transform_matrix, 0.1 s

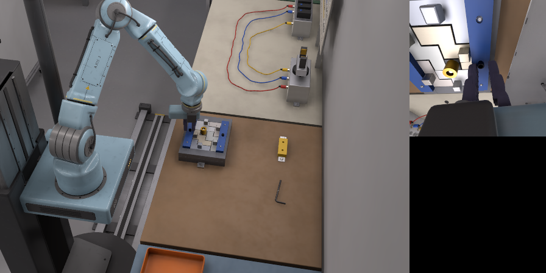R 381 258 916, 0 0 -100, -99 -17 0, 15. Base. Camera 611 -1035 2163, -10 71 -70, 99 16 2
matrix: 0.172 -0.985 -0.004 0.381 -0.985 -0.172 -0.003 0.258 0.003 0.004 -1.000 0.916; gripper: 0.015
base: 0.000 0.000 0.000

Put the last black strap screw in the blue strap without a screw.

matrix: 0.462 -0.887 -0.003 0.381 -0.887 -0.462 -0.004 0.260 0.002 0.004 -1.000 0.916; gripper: 0.023
